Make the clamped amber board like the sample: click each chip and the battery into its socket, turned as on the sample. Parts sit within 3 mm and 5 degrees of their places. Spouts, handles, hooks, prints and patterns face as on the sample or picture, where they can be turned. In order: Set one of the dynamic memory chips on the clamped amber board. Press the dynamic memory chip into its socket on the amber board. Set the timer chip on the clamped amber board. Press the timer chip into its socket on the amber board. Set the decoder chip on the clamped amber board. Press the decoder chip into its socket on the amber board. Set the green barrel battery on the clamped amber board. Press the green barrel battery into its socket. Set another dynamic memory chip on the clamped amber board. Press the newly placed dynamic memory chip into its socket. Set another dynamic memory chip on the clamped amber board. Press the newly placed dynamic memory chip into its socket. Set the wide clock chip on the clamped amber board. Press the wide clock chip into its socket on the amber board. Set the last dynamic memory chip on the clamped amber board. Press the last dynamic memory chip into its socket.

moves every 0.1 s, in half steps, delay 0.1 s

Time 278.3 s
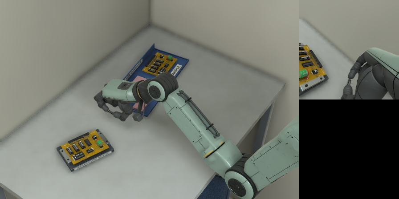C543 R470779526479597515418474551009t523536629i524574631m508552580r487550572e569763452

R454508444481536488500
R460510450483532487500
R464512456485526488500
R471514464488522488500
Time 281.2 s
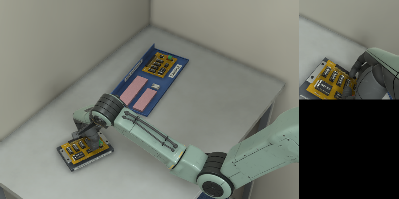C543 R454787504500600499447501585015t522532629i523580631m508552585r487549576e549756448

Rm500500503
Rr500500502
Rt500502500i500498500r500500501
R501500502503500501500t500505500i501494500m500500501
R503500501504500502500
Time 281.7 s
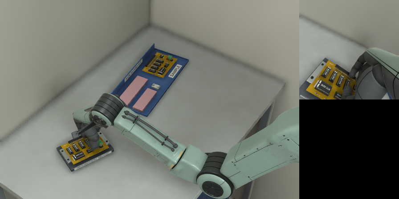C543 R454787505500600499447501585013t522534629i523579631m508552589r487548579e549756448

Ri501494500
R502502499503500501500i501494500
R501502502503500501500t500501500i501494500
R503502501t500502500i500494500
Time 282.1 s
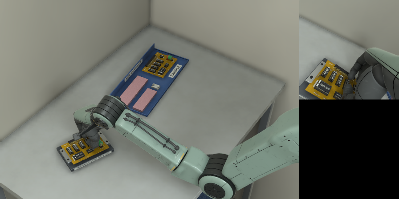C543 R455787505499600501447498585004t522538629i525571631m508552590r487548580e550757448

R503502501501500502500t500503500i500494500
R500502500503500501500t500504500i500494500
R500502500t500505499
R500504500t500505499
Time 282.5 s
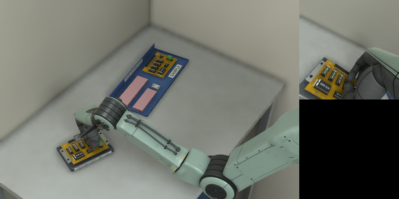C543 R455788505498600503447497585000t522541629i525564631m508552590r487548580e551757447

R500512500t500505500i500499499
R500520500t500504500
R502528499t500504500
R502534499
